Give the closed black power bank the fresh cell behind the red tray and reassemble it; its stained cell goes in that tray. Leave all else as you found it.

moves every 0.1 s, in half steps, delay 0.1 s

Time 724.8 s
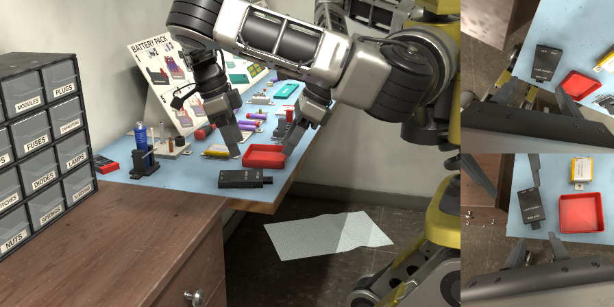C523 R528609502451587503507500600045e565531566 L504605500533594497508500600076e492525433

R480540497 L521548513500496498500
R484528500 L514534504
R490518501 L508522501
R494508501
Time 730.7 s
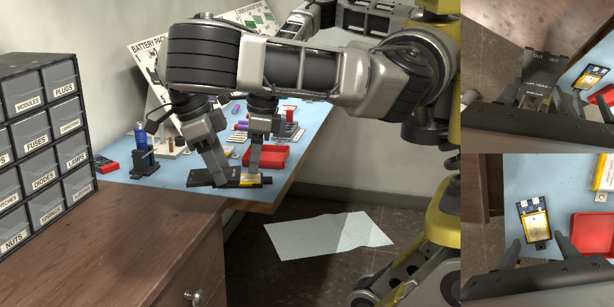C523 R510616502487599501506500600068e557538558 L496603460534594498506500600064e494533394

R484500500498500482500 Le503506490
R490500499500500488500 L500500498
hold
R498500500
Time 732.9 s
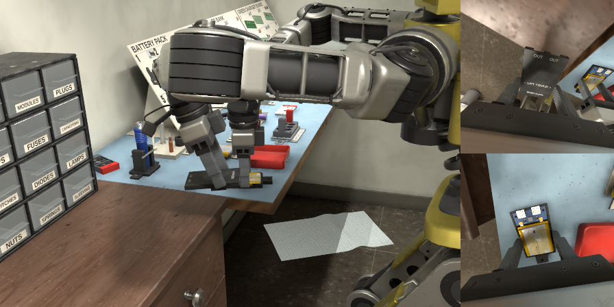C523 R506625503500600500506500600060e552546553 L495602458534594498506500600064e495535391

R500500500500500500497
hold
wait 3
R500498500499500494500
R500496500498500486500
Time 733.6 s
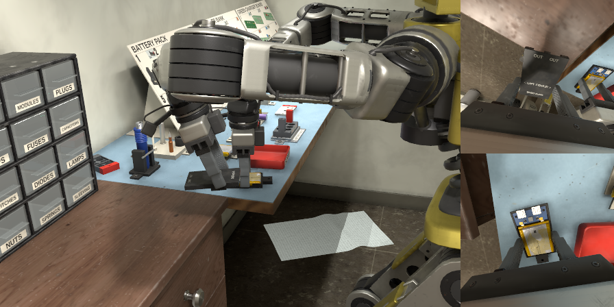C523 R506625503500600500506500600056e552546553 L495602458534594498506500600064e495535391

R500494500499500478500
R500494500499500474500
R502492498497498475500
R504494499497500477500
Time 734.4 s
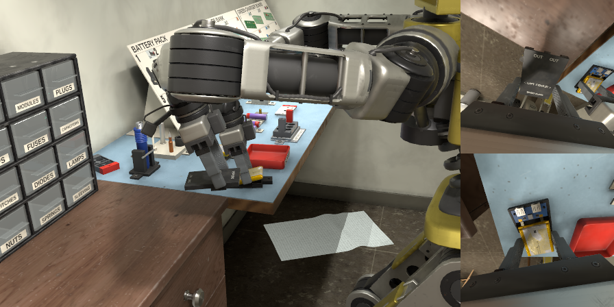C523 R508623503526597498506500600056e549551546 L495602458534594498506500600064e495535391

R506466499501500506500
R504456501501500510500
R502460500500500512500e512462518
R502472500501500508500
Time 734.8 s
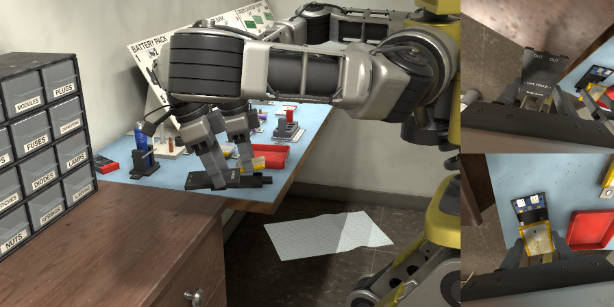C523 R509615503520598499506500600056e551546549 L495602458534594498506500600064e495535391

R500486500499500504500
hold
hold
hold
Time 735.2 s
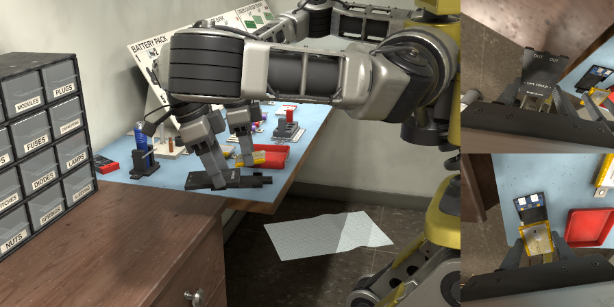C523 R509612503517599499506500600056e552542551 L495602458534594498506500600064e495535391

R505492509502502502500
R509480523501504504500
R516468546501508508500
R524464566501512510500
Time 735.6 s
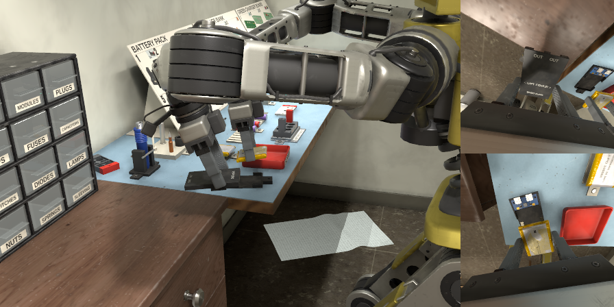C523 R511610506515599499508500600056e553540553 L495602458534594498506500600064e495535391

R528474578502514512500
R530492579502514512500
R527512570503514510500
R521526559501512508500e541504542
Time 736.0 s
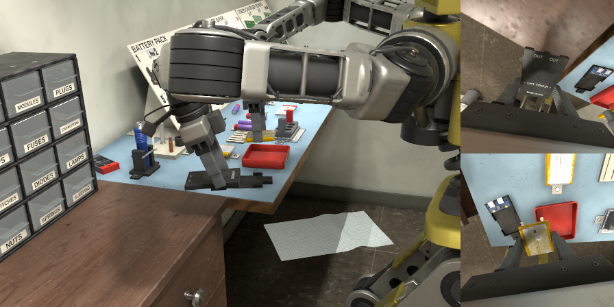C523 R517606522505600499518500598056e565535568 L495602458534594498506500600064e495535391

R516534546501508506500e534506533
R514534536501506504500
R509526523502504502500
R506516515502502502500
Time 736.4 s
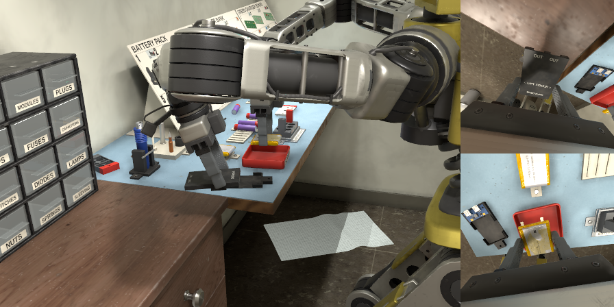C523 R520613532501600500524500597056e573537575 L495602458534594498506500600064e495535391

hold
R502502502
hold
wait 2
R500510500
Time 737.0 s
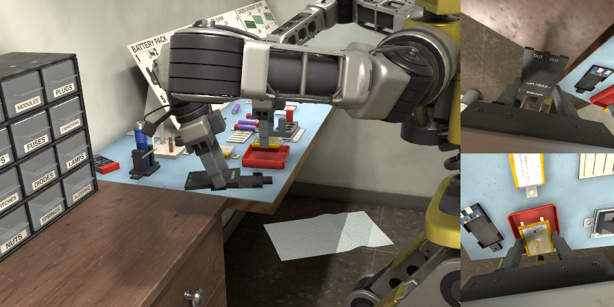C523 R521614533500600500525500597056e574538576 L495602458534594498506500600064e495535391

R500520498
R500530498498502500500
R500534500
R500534500
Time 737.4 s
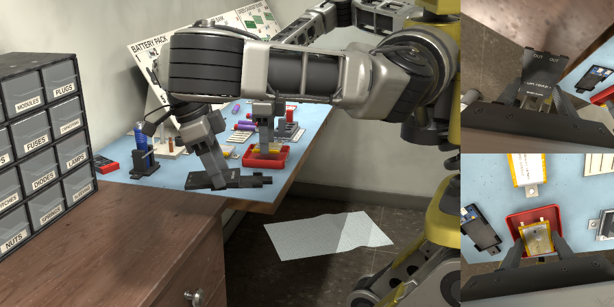C523 R521619533500600500526500597056e573540576 L495602458534594498506500600064e495535391

R500528500
R500518500
R500512500500500502509
hold
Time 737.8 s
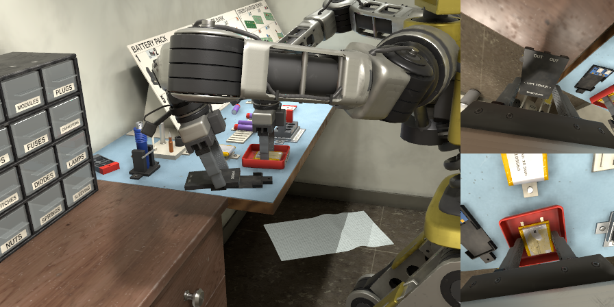C523 R521624533500600500526500597061e572543576 L495602458534594498506500600064e495535391

hold
hold
R500488500
R498472502
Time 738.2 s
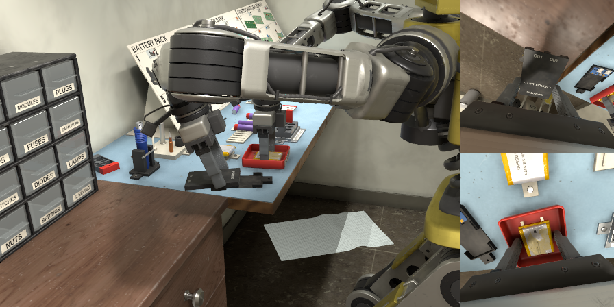C523 R521625533500600499526501597065e572544576 L495602458534594498506500600064e495535391

R485456506
R466448512500502500500
R441458521500506498500
R418474530500508498500e466496469
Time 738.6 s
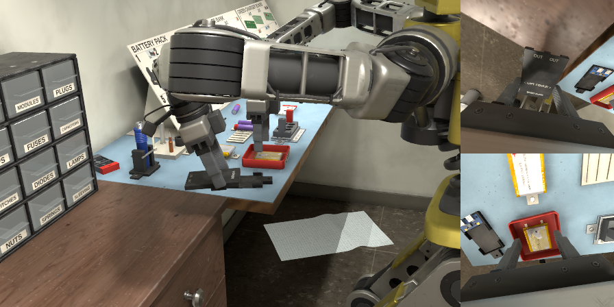C523 R516615534500600500527501596065e573540576 L495602458534594498506500600064e495535391

R413490531500508500500
R418496530502508502500
R432502526502506500500 L500500500
R445504519500504500500
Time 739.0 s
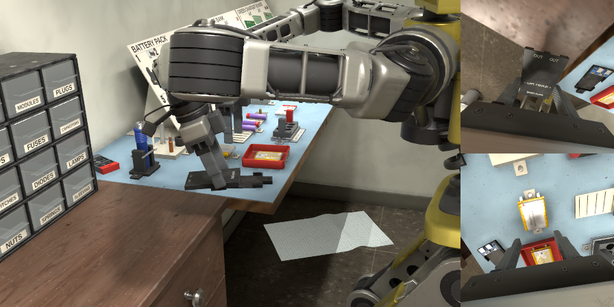C523 R498613541500600500533500595065e564541569 L495602458534594498506500600064e495535391

R462504511
R479502507500502502500
R489500505
hold
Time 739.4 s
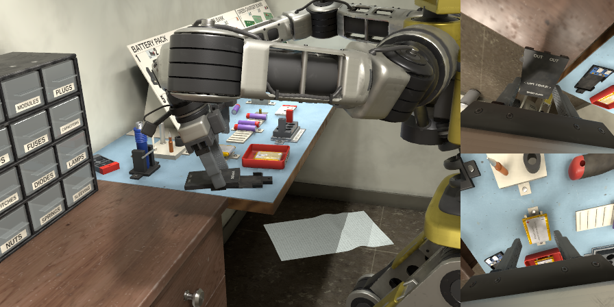C523 R491614543500600499534501594065e559545563 L495602458534594498506500600064e495535391

R500500500
hold
hold
R500508500
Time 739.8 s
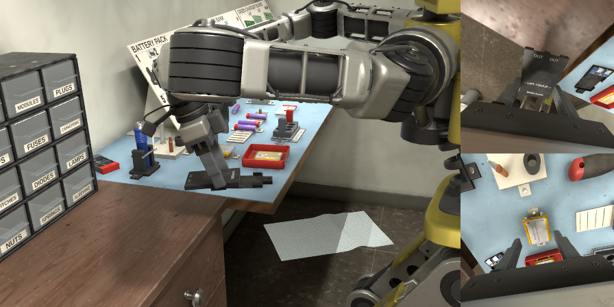C523 R491614544500600499534501594065e559545563 L495602458534594498506500600064e495535391

R500516500
R500528502502502500500
R500532502
R500530500
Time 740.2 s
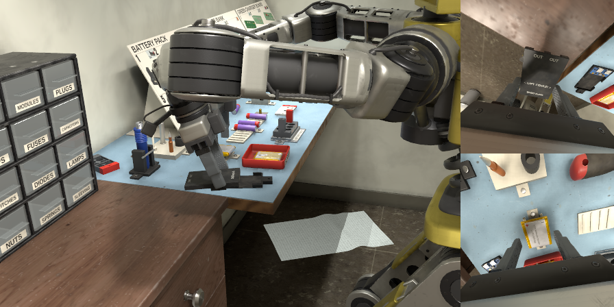C523 R491618544500600500535500594065e559546563 L495602458534594498506500600064e495535391

R498524500
R500518500
R500510500
R500504500
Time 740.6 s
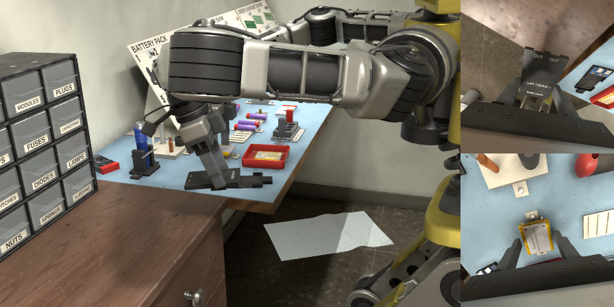C523 R491622544500600500535500594065e558549562 L495602458534594498506500600064e495535391

hold
hold
R500500500500500500497
hold
R500500500500500498497
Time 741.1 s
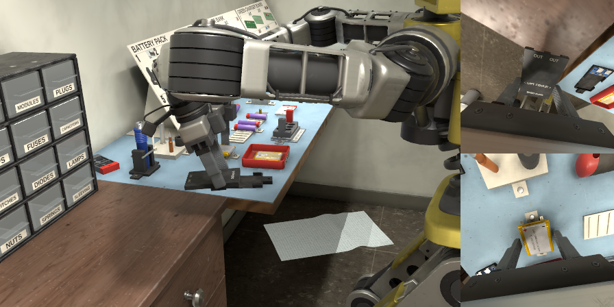C523 R491623544499600500535500594062e558550562 L495602458534594498506500600064e495535391

hold
R500500498500500500497
hold
R500500500500500500497
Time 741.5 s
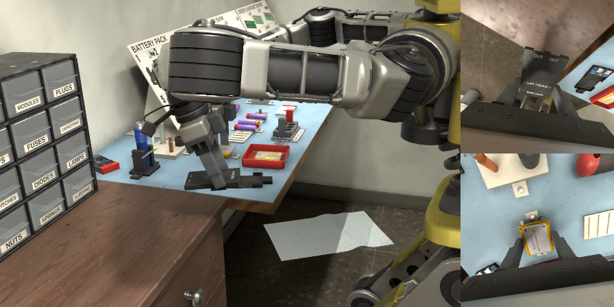C523 R491623544500600500535500594057e558550562 L495602458534594498506500600064e495535391

hold
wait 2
R500490500
R500480500
R500464500
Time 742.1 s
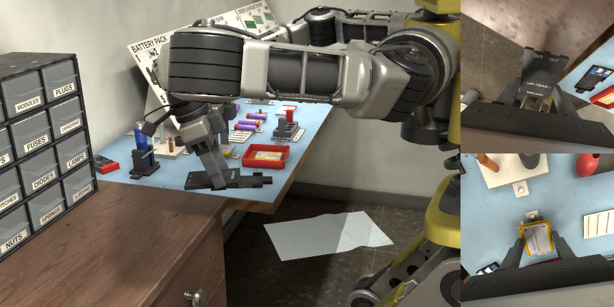C523 R491622544500600500535500594056e558549562 L495602458534594498506500600064e495535391

R500456500
R500462502
R500474502
R500486500
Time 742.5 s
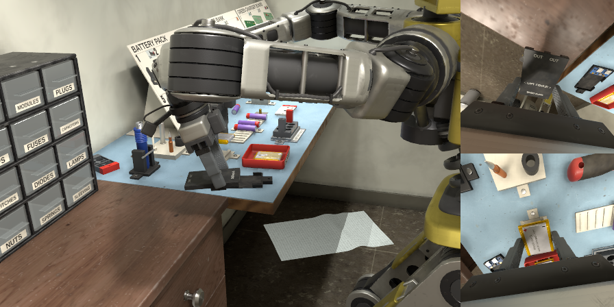C523 R491614544500600501535499594056e559545563 L495602458534594498506500600064e495535391

hold
hold
hold
R504490488498498498500
R509480475499494496500
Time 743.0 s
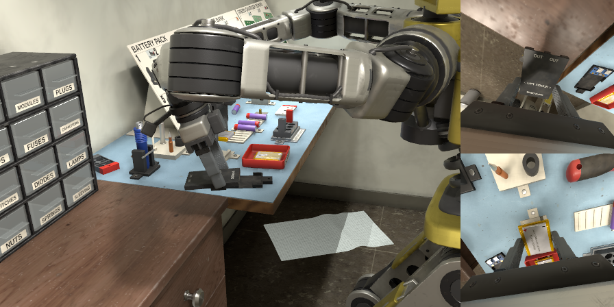C523 R491613544500600500535500594056e559544563 L495602458534594498506500600064e495535391

R518466452499490492500
R527462431498486488500
R533470414496482485500e483478472
R536486408496480483500e480486465
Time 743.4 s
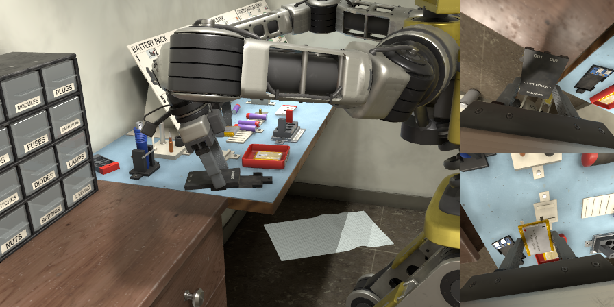C523 R495606532507600499527499596056e558541560 L495602458534594498506500600064e495535391

R536502412496482483500
R531514419496484485500
R527524429498486488500
R524532441497488490500
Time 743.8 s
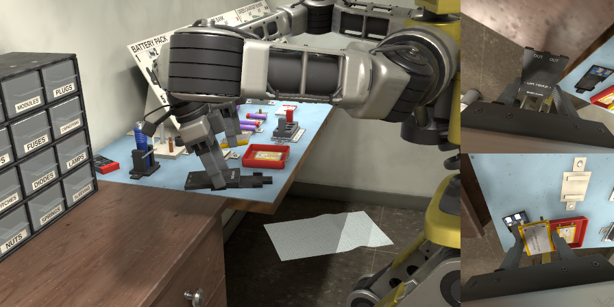C523 R502607514519598498514499599056e553540553 L495602458534594498506500600064e495535391

R520536452497490490500
R515536464497492492500
R509526477499494496500
R506516487
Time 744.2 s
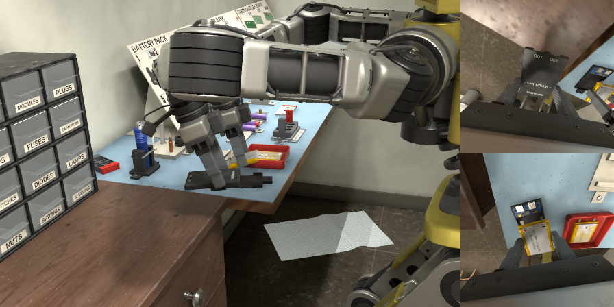C523 R506614504525597498507500600056e550545547 L495602458534594498506500600064e495535391

R503508494
hold
hold
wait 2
R502504498
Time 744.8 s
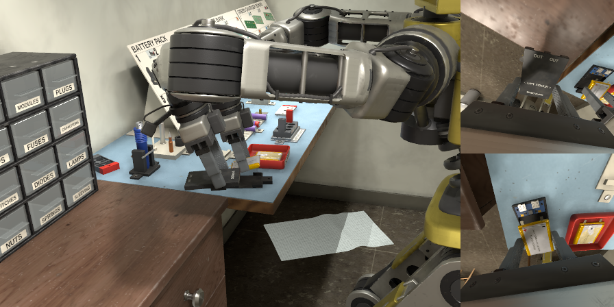C523 R507616503525597498506500600056e549547546 L495602458534594498506500600064e495535391

R506512499
R510522499
R510526499500500498500
R506526501
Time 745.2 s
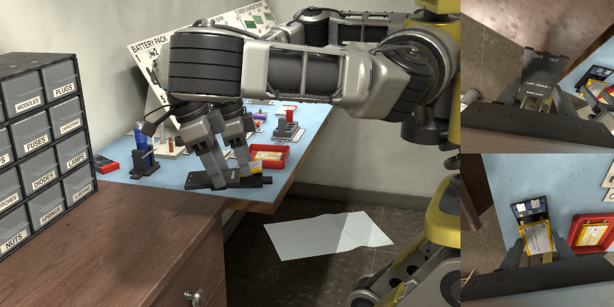C523 R508619503525597498506500600056e549548547 L495602458534594498506500600064e495535391

R500520500
R494514501500500502500
R490508501501500504500
R490504501501500506500
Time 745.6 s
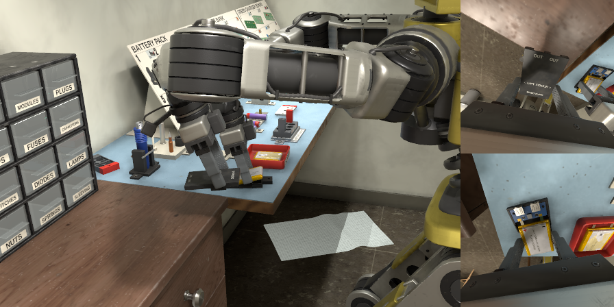C523 R508623503525597498506500600057e549551546 L495602458534594498506500600064e495535391

R490504501501500510500
R492506501500500516500
R496506499501500520500
R498506500501500520500
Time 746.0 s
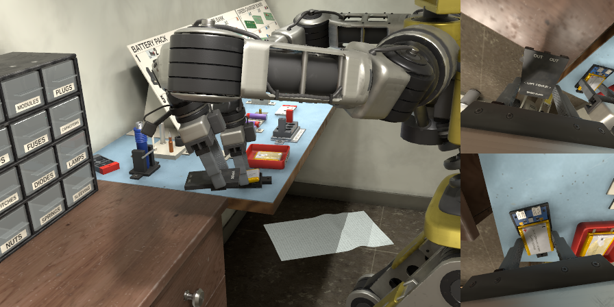C523 R506624503516599499506500600056e550550547 L495602458534594498506500600064e495535391

R500506500501500520500e510484519
R500506500500500518500
R500504500500500512514
R500502500499500506500
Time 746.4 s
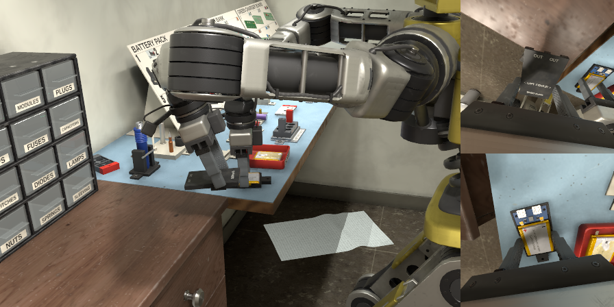C523 R506625503502600500506500600056e552547552 L495602458534594498506500600064e495535391

hold
hold
hold
hold
R500488500 L502500514
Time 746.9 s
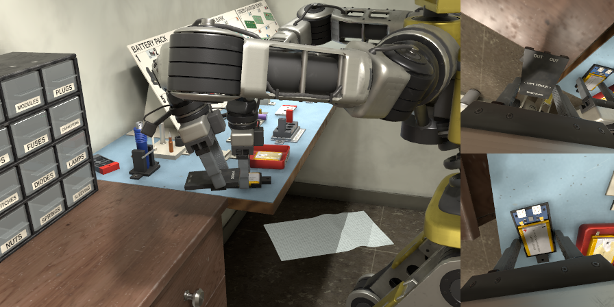C523 R506625503500600500506500600070e552546553 L495602458534594498506500600064e495535391

R502474502 L504502531
R511454507 L507506557500500502500
R523440513 L510510580501500504500
R541436525 L514512595501500504500
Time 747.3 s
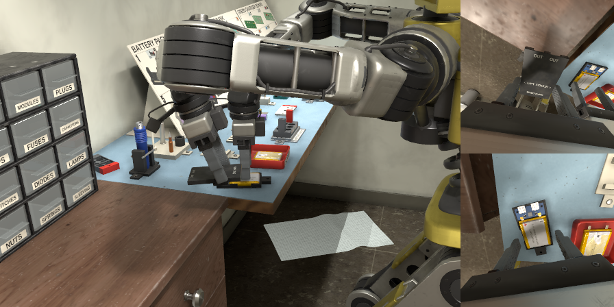C523 R507618504500600500506500600070e553543554 L496603467533594498506500600064e493534397

R558444536e542454548 L514514599501500504500
R569460541e550458553 L514516593501500504500e490494593
R573474542 L513520586501500504500e493502586
R573484542 L508524576501500504500e496508576
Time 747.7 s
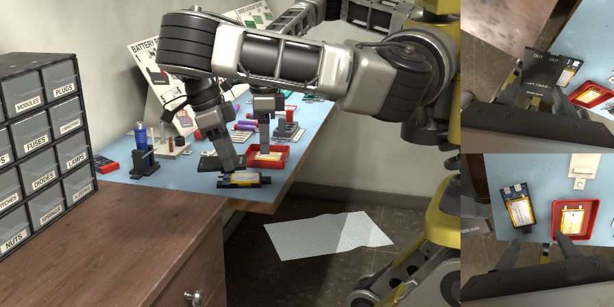C523 R520608511500600499506501600070e562534564 L500607487531595498506500600064e489533417

R567490541 L508530566
R556492533 L507532551502500502500
R545492526 L507532539
R530494516 L503524527502500502500
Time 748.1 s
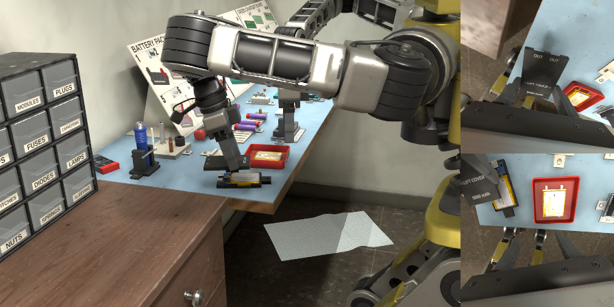C523 R534605519500600499506501600070e574531574 L501613500529596498506500600064e488536432

R517496510 L500514516
R507498505 L499506506
L500502502
hold
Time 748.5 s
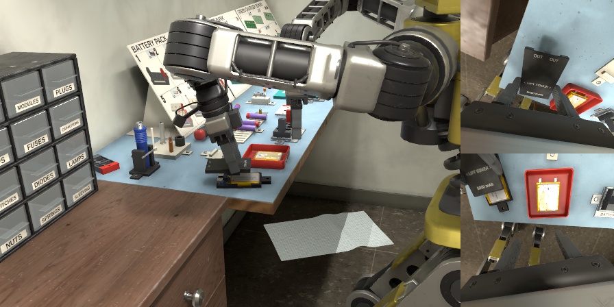C523 R537604521500600500506500600070e578530577 L502616503528596499506499600064e488538436

L500500500
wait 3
L504502499
L510504497
L518510498498500502500
L525512497
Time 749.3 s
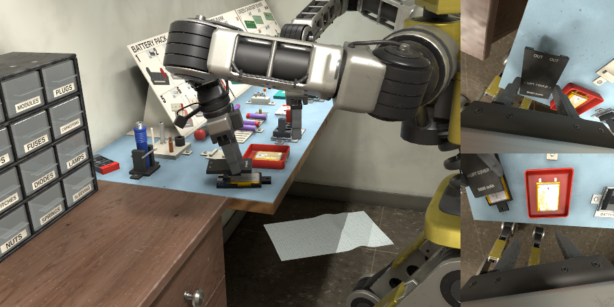C523 R537604521500600500506500600070e578530577 L503616503528596499506499600064e488538436

L525514497
L519514496
L510514499
L504512501
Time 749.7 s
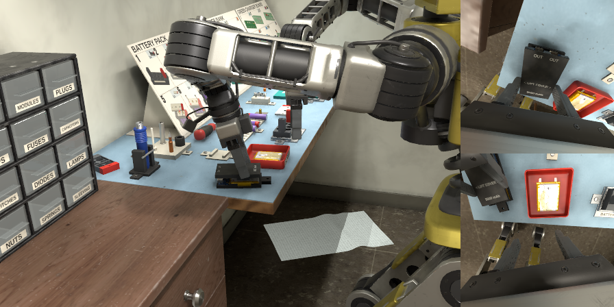C523 R537604521500600500506500600070e578530577 L507619502528596498506500600064e488539437

L502510500
L500508500
hold
L500504502
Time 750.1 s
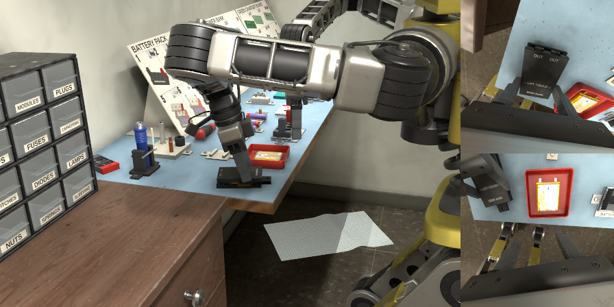C523 R537604521500600500506500600070e578530577 L508621502528596498506500600064e488540437

hold
L500504502
R500498500
L498502500
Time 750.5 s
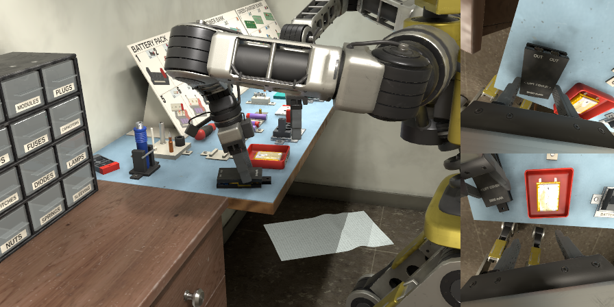C523 R537604521500600500506500600070e578530577 L508622503528596498506500600064e488540438

L496502499
hold
L496502499500500502500
hold
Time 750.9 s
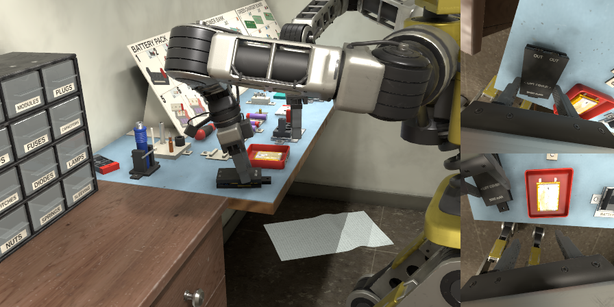C523 R537604521500600500506500600070e578530577 L507622502528596498506500600064e488540437

L498502500
hold
L498502500
hold
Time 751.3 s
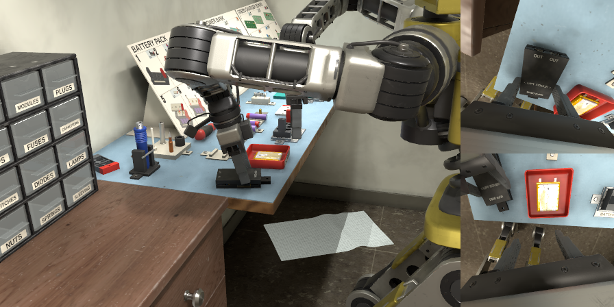C523 R537604521500600500506500600070e578530577 L507622502527596498506500600064e488540438

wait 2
L500504500
L500508500
L500512500
L500516500
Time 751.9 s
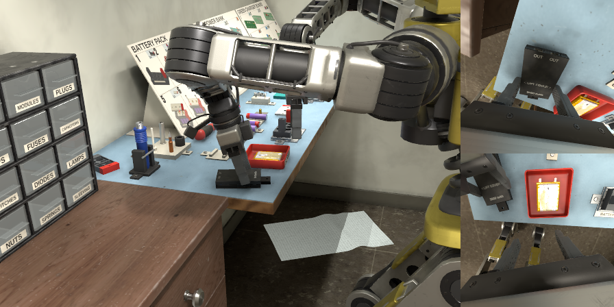C523 R537604521500600500506500600070e578530577 L507623502527596498506500600064e488541438

L500520500
L498524500
L498528500
hold
